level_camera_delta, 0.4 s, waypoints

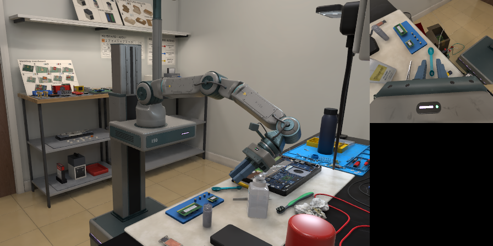R 168 363 829, -74 65 -16, -20 1 98, 24. Base. Camera 409, 1 23 97, 100 -2 0

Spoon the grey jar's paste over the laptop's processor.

R484529494501501500500 B500500500
